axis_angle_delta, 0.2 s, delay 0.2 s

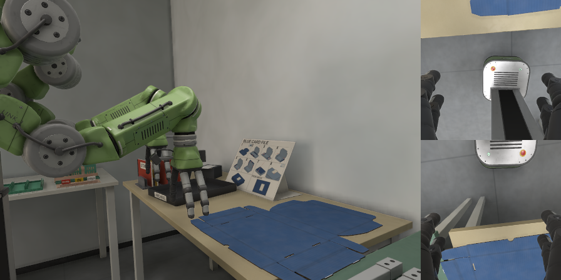R 370 -118 175, 0 0 -100, 0 100 0, 126, tips 18 -74 147, 18 74 147, -18 74 147, -18 -74 147. L 357 151 212, 0 0 -100, 0 -100 0, 126, tips 18 74 147, 18 -74 147, -18 -74 147, -18 74 147. Base. Camera 145 -789 388, 40 91 -7, 91 -41 -4

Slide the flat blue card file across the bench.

right position: 0.1 0.0 0.0; rotation: -0.96 -0.26 0.05 0.1
left position: 0.1 0.0 0.0; rotation: -0.99 0.02 -0.14 0.1
base: 1.2 -5.9 5.7
